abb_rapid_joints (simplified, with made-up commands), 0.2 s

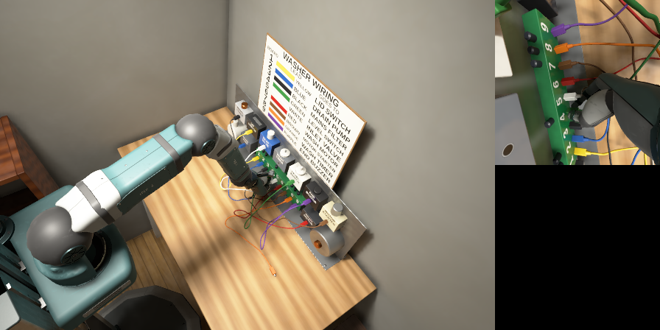R joints -1 75 84 -14 152, 725 9 69, 89 29 -34, -22 -38 -90, 0, tips 14 36 123, 16 56 126, 7 45 63. Torso joints 860. Base. Camera 110 -425 1134, 44 40 -80, 73 -68 7
MoveAbsJ [-0.5,74.8,84.0,-14.1,151.7], v10, fine, tool0;
g_MoveTo 0.0;
Set_thumb [13.9,35.7,123.4];
Set_index [16.0,56.1,125.8];
Set_middle [6.7,44.8,62.9];
Set_torso [859.6];
Set_base [0.0,0.0,0.0];

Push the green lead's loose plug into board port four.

MoveAbsJ [-0.5,74.7,83.9,-14.0,151.4], v10, fine, tool0;
g_MoveTo 0.4;
Set_thumb [16.5,46.2,119.4];
Set_index [18.0,45.1,120.3];
Set_middle [6.7,44.8,65.8];
Set_base [0.3,0.0,0.0];
